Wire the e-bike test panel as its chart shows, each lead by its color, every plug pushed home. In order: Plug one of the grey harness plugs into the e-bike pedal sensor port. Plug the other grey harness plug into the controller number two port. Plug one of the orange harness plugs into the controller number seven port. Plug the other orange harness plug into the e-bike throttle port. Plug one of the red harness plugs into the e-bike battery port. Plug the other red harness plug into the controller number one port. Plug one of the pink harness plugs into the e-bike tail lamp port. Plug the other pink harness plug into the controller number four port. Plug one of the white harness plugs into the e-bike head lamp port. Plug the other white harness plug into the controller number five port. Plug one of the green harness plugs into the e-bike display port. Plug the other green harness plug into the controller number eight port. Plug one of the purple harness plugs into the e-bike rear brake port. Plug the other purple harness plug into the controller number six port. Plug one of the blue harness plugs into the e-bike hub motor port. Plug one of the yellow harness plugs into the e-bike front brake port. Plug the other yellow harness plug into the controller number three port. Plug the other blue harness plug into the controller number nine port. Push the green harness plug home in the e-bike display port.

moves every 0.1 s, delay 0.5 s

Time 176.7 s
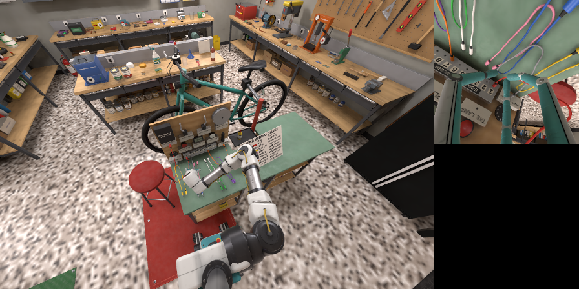C553 R451765377484582555408508461015t500471699i506503700m495503699e542670362

R477523554494510506500
R480520548496508505500
R484516537497506503500
R490511525
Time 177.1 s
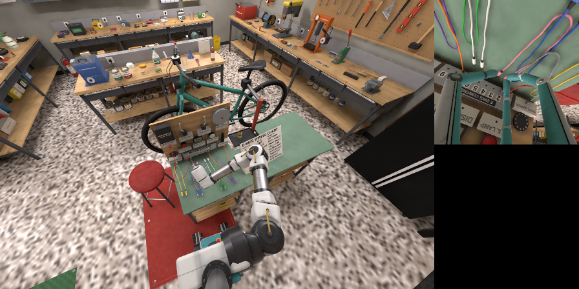C553 R457769390484585550404498473015t500471699i506503700m495503699e548671361

R495507513
hold
hold
hold
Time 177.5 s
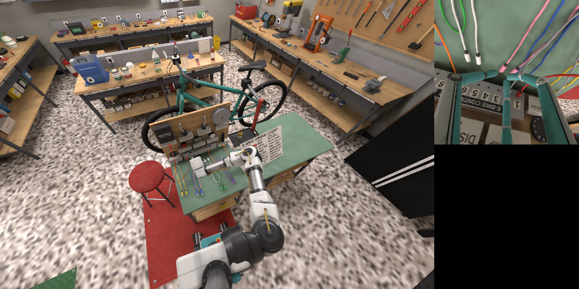C553 R450776406484587547402491484015t500471699i506503700m495503699e541676360

hold
R499508502500500500500
R499514502
R498521502
R498523501
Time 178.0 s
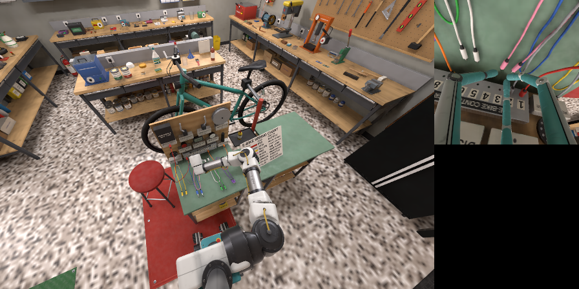C553 R449777409484587546402490485015t500471699i506503700m495503699e539677360

R498522501
R499519501
R499517501
R498514501
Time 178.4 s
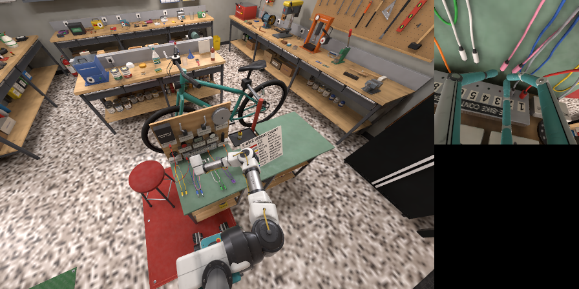C553 R449781410484587546402490485015t500471699i506503700m495503699e539679360

R498510502
hold
hold
Rt500499501
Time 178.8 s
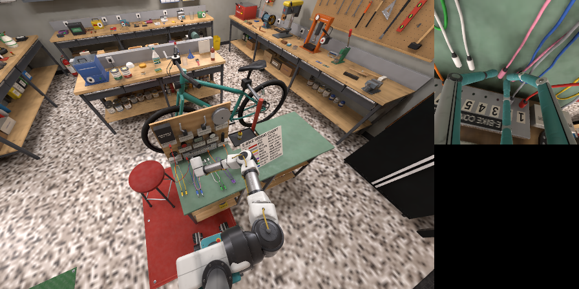C553 R450786409484587546402490485015t500471699i506503700m495503699e538683359

Rt500499502
Rt500498502
Rt500505500i495498500m504497500
Rt500507499
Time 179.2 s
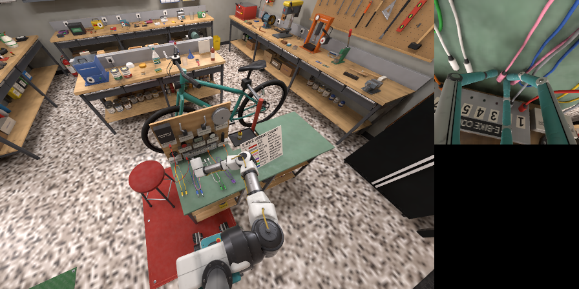C553 R449788410484587547402490485015t500472699i506503700m495503699e537684359

Rt500507499i495497500m505497500
R498506501t500505500i494497499m507497499
Rt500501500i496499498m505499498
R499507501t500509498i486494494m514494494
R499508501t500516495i477488489m523489489e511495501
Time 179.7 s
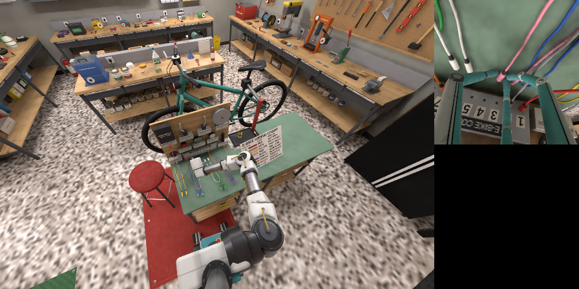C553 R449788410484587547402490485010t500476700i505502700m495502700e537684359

Rt500520493i472485485m528486485e509493502
R498507501
hold
hold
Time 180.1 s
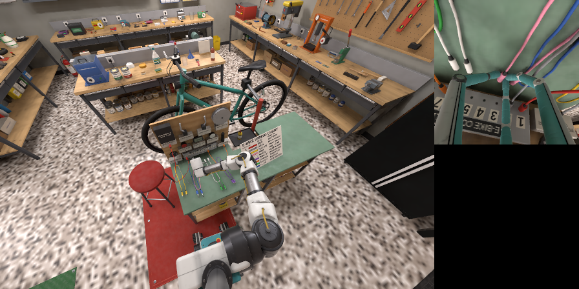C553 R449788410484587547402490485008t500478699i504501700m495501701e537684359

hold
hold
hold
R498505501
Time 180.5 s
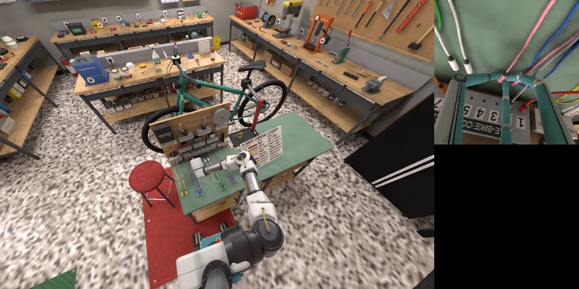C553 R449788410484587547402490485005t500481698i503501700m496500700e536684359

R498503501
R498502501
hold
R499501501
R499499502t500515496i477487488m524488488
R502494502500499500500t500512497i480489491m521490491
R508488504500498500500
R519487508500494500500m521490490
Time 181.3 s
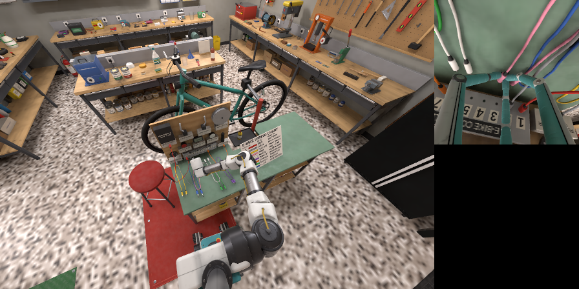C553 R449788410484587547402490485004t500481698i503501700m496500700e536683359

R530489513500489499500
R538494517500482499500
R539496518501477499500
R533500515501478499500
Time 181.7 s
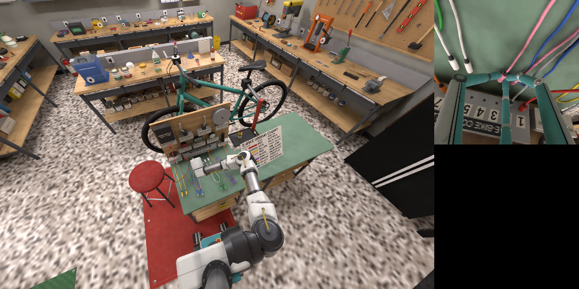C553 R450787409484587546402490485005t500481698i503501700m496500700e539682359

R523504511501484499500
R512508507500491499500
R504511504
R500509503
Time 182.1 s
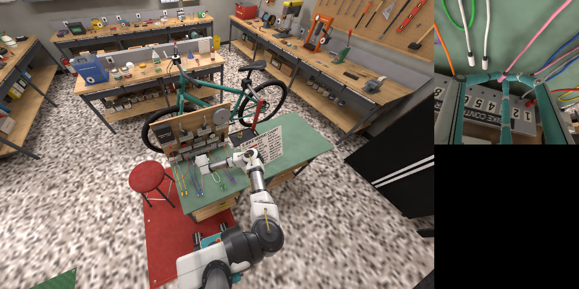C553 R460782413478587544405491471005t500481698i503501700m496500700e552676360

hold
hold
hold
hold
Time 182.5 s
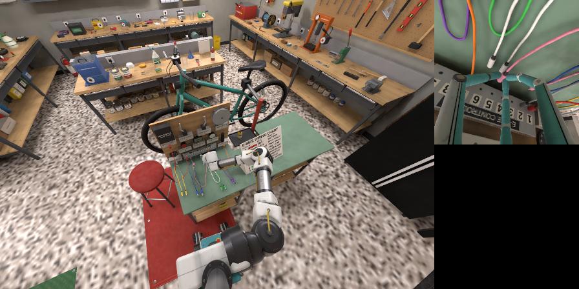C553 R467783416471587541412492454005t500481698i503501700m496500700e557674359

R499504501t500511497i482490491m519491491
Rt500508498i485492493m515493493
R499505502t500506499i487494495m513495495
R499506502t500505499i489495495m511496495
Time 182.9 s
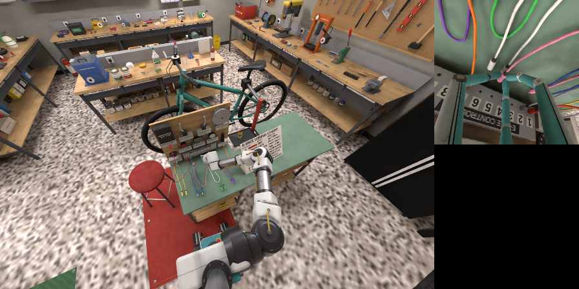C553 R467784416471587540412492454005t500481698i503501700m496500700e557675359

R499507502t500504499i490495496m510496496
R499507501i491496496m509497496
Rt500504499
hold
Rm511496496
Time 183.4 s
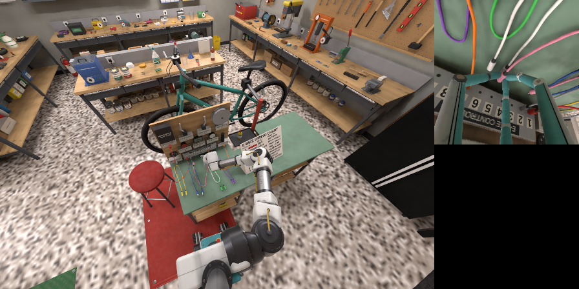C553 R467785416471587540412492454006t500480699i504501701m495500701e557675359

R500505502m510496497
Rt500503500
Ri492496497
hold
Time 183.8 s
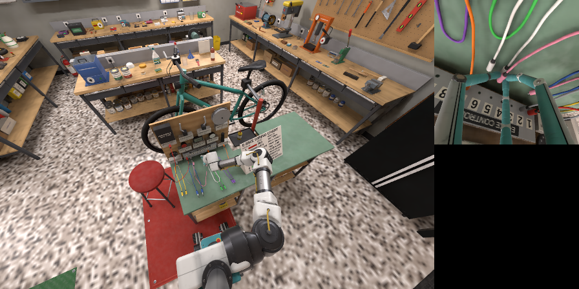C553 R467785417471587541412492454007t500480699i503502700m494501701e556676359

Ri493496497
hold
hold
hold
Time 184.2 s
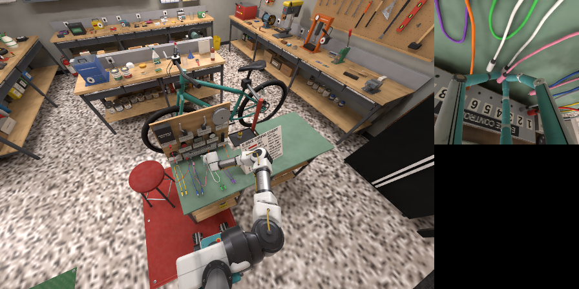C553 R467785417471587541412492454007t500479699i503502700m494501701e556676359

hold
Rm509497497
Rt500504499i492496497m510496496
R499503502t500510497i485492493m517492493
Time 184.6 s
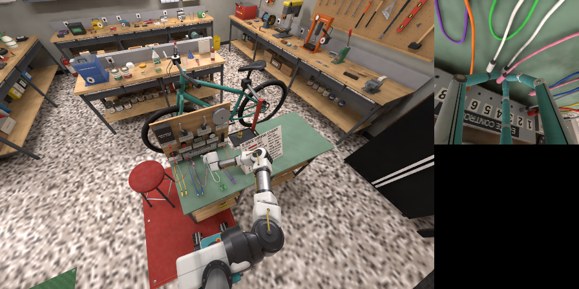C553 R467786417471587541412492454007t500479699i503501700m494501701e556676359

R499502502t500517494i477487488m525488487
R499501502t500517494i475486487m527487486
R499499501t500512496i480489490m521489490
R499496500502500500500e517492498
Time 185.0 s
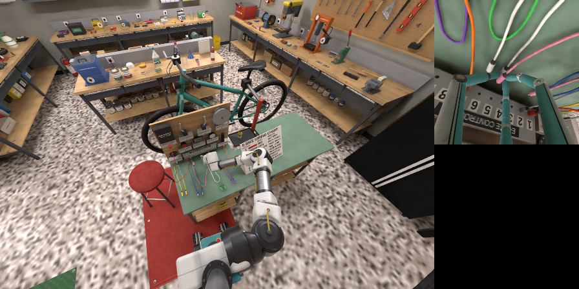C553 R467786417471587541412492454007t500479699i503501700m494501701e556676359

R498492498504501501500e522496496
R497490493512505502500e532519488
R496489487521509504500e537541480
R496487482531512507500t500513496i479488489m522489489e533555475
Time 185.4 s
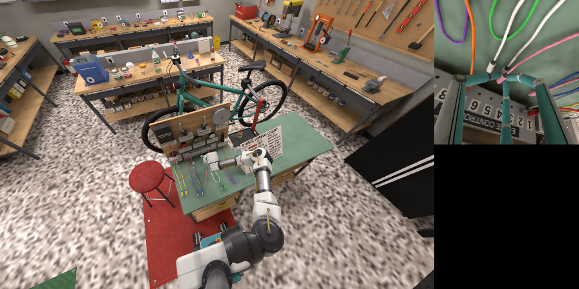C553 R467785416471587540412492454005t500481698i503501700m495501700e557676359

R496482479538514510500t500515495i477487488m525488488e522558473
R494473473539511512500t500517494i474486486m527486486e514549476
R492464467535506512500t500518494m528486485
R491456464530502511500i473485486
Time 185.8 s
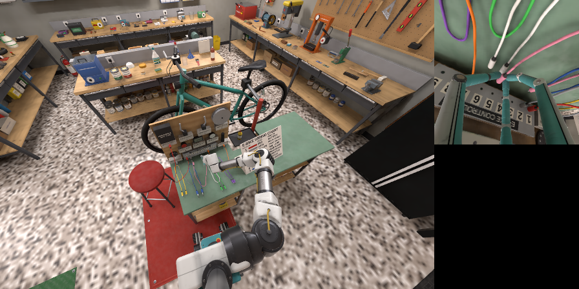C553 R467782414472581551410496457005t500481698i503501700m495501700e562681357

R492454463527501510500
R493452467525501509500e503512492
R492450472522500507500e501506496
R491445481515500505500e503496501
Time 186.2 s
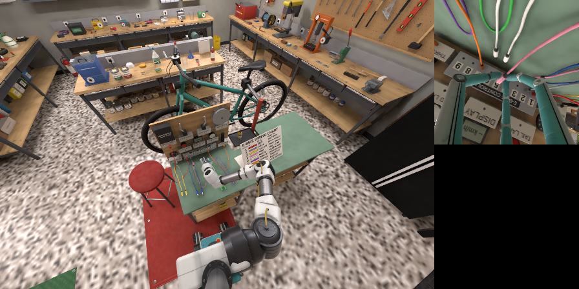C553 R466771408473550582405501468005t500481698i503501700m496501700e565698350

R490442490507500502500e506487505
R490438498501500500500t500515496i477487488m525487488e508478509
R490438502498500499500t500512497i480489490m521489490e508473511
R490438506497500499500e507472511
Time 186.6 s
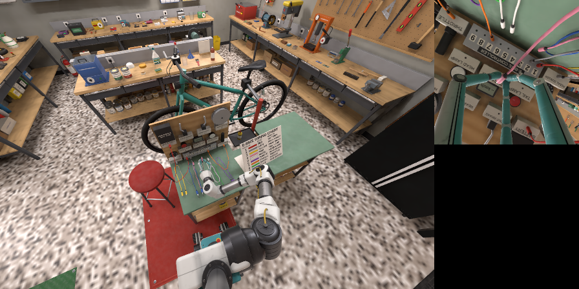C553 R464752397470521593405500469004t500481698i503501700m495501700e565703347

R489438509497500499500e504470511
R487438514497500498500e501468512
R486438519497500498500e499466512
R485438520497500498500e497464512
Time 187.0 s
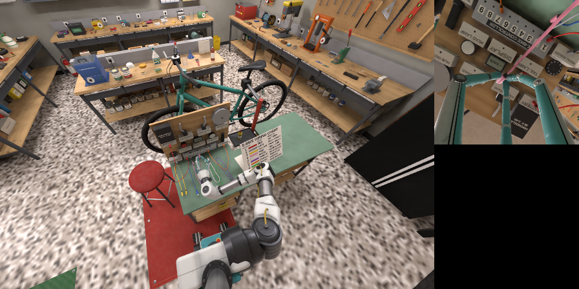C553 R461731395469516594405500469005t500481698i503501700m495501700e565697350

R485438517496500499500e496464511
R487437512496500499500e496462510
R488437507496500499500
R491437503496500498500
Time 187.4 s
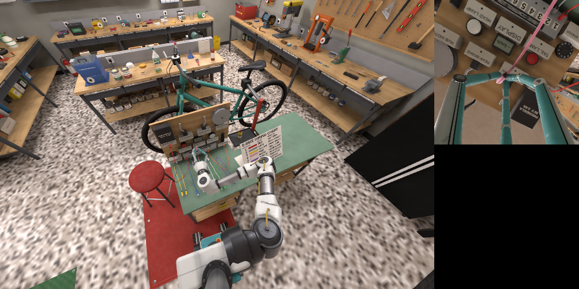C553 R457709399470520593405500469005t500481698i503501700m495501700e565686355

R492438498496500498500
R494440494497500498500e496454505
R495443489497500499500e495451504
R496452489497500499500
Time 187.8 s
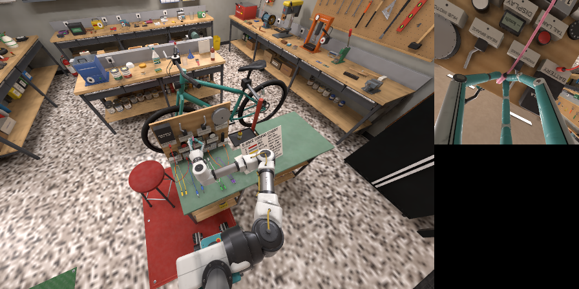C553 R454688403470525592405500469005t500481698i503501700m495501700e562674358

R497464491
R497478496
hold
hold
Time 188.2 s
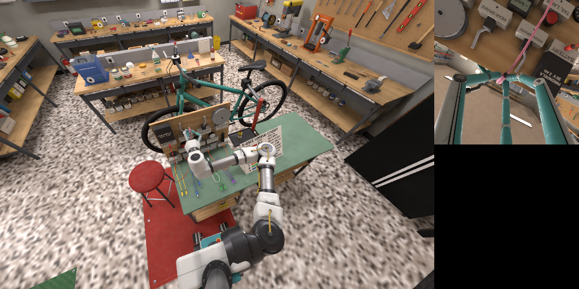C553 R452667401470529591405500469005t500481698i503501700m495501700e559661360

hold
hold
hold
hold
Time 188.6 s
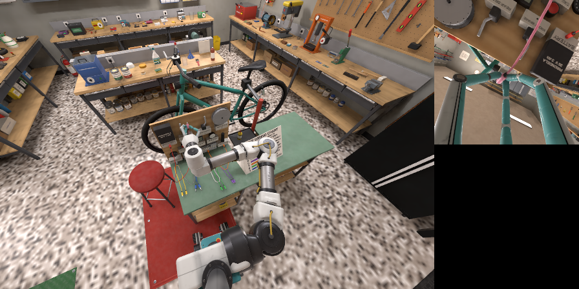C553 R452657399470531590405500469005t500481698i503501700m495501700e557654361

hold
hold
hold
hold
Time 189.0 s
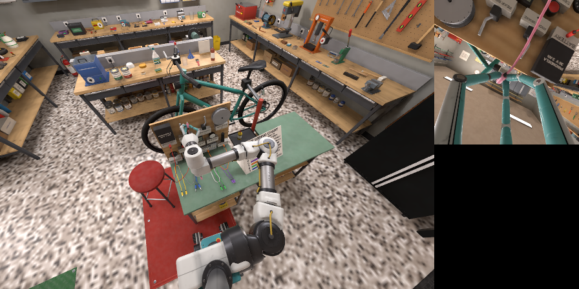C553 R452657399470531590405500469005t500481698i503501700m495501700e557654361

hold
hold
hold
hold
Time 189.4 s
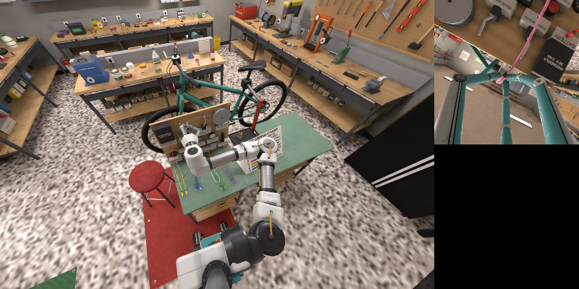C553 R452657399470531590405500469005t500481698i503501700m495501700e557654361

hold
hold
hold
hold
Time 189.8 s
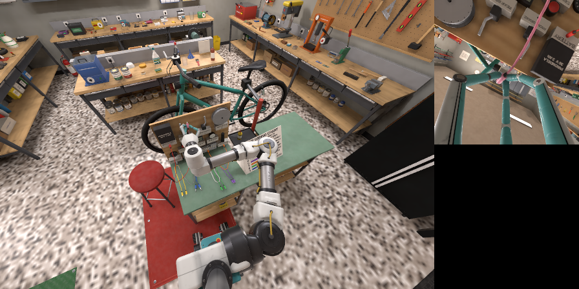C553 R452657399470531590405500469005t500481698i503501700m495501700e557654361

hold
hold
hold
hold
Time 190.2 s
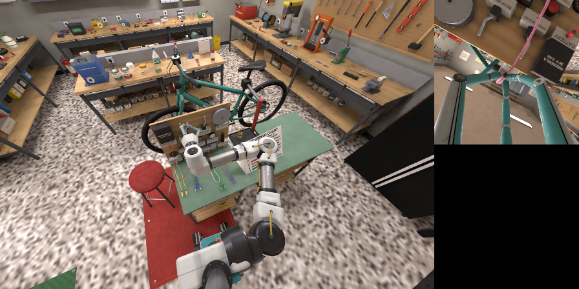C553 R452657399470531590405500469005t500481698i503501700m495501700e557654361

hold
hold
hold
hold
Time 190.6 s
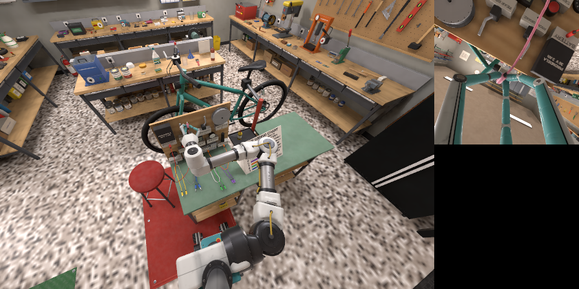C553 R452657399470531590405500469005t500481698i503501700m495501700e557654361

hold
hold
hold
hold
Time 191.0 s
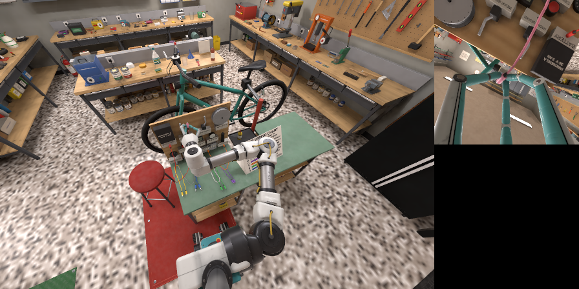C553 R452657399470531590405500469005t500481698i503501700m495501700e557654361

hold
hold
hold
hold
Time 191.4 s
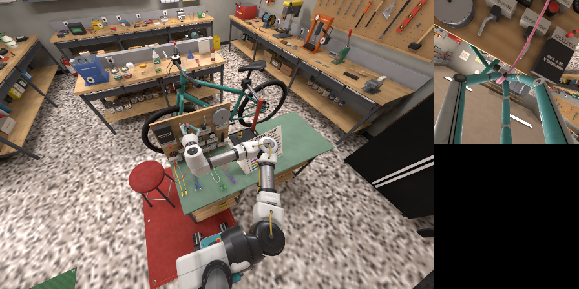C553 R452657399470531590405500469005t500481698i503501700m495501700e557654361

hold
hold
hold
hold
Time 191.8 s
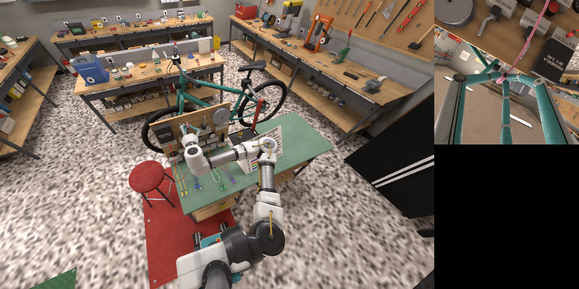C553 R452657399470531590405500469005t500481698i503501700m495501700e557654361

hold
hold
hold
hold
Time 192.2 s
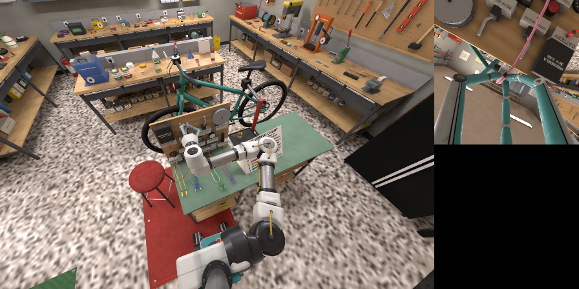C553 R452657399470531590405500469005t500481698i503501700m495501700e557654361

hold
hold
hold
hold
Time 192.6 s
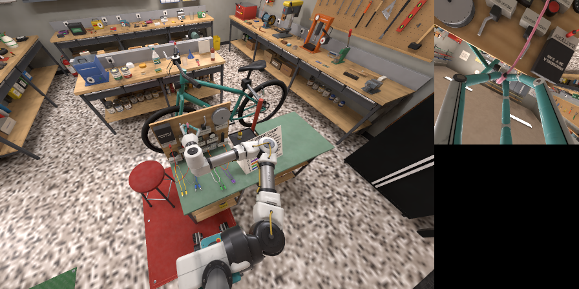C553 R452657399470531590405500469005t500481698i503501700m495501700e557654361

hold
hold
hold
hold
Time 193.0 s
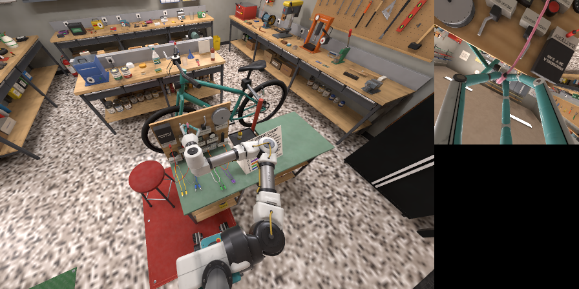C553 R452657399470531590405500469005t500481698i503501700m495501700e557654361

hold
hold
hold
hold
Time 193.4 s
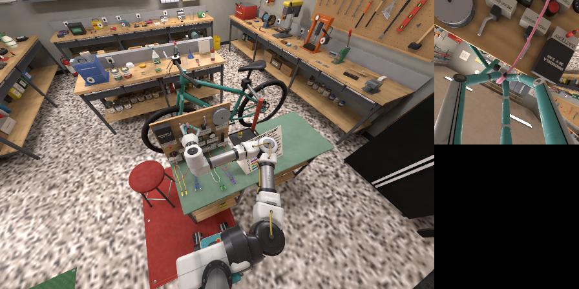C553 R452657399470531590405500469005t500481698i503501700m495501700e557654361

hold
hold
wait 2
R502501498496500499500
R506501494492500497500
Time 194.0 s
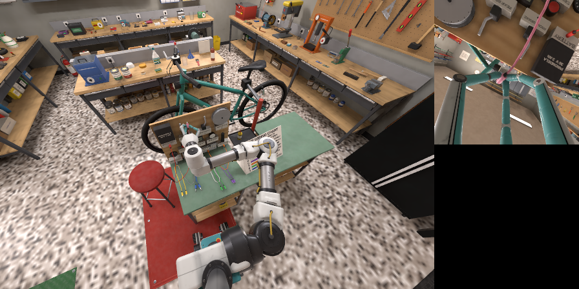C553 R452657399470531590405500469005t500481698i503501700m495501700e557654361

R512500489488500496500
R516500486485500495500
R519501483484500495500
R520501480483500494500e516479495
R521502477483500494500e519467491
R522501474483500494500t500514496i478488489m524488489e523462489
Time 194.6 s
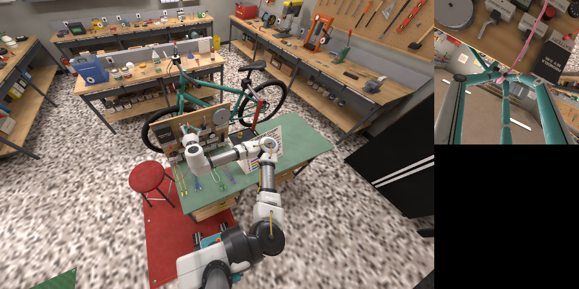C553 R455657396471540587405500469005t500481698i503501700m495501700e558653361

R523501472483500494500t500516495i475486487m526487487e526456485
R523501470482500494500t500518494i473485485m528486485e526459484
R523502469482500494500e527458481
R523503467482500495500e526462480
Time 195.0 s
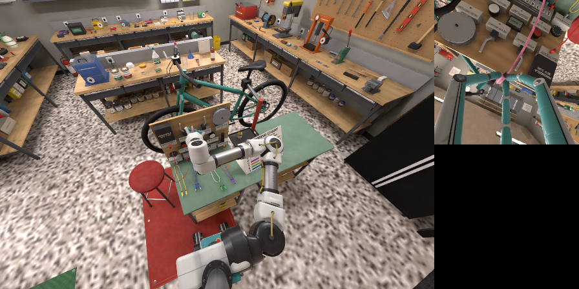C553 R463658388474557578405500469005t500481698i503501700m495501700e563647359

R522505467482500494500i473485486e523469482
R518510469482500494500e521473483
R504521482487500496500e512482489
R489532496e501493497
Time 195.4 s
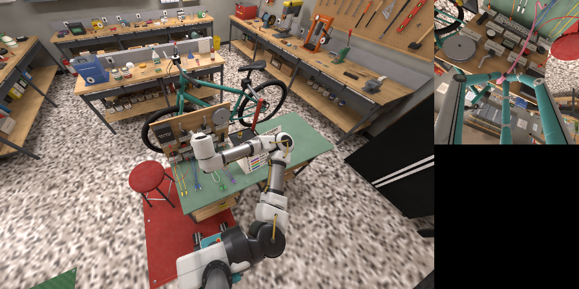C553 R471659378478571567405500469005t500481698i503501700m496501700e569635355

R477540506t500512497i480489490m521490490e492503504
R472543511498500500500
R470543512
R470543512499499500500
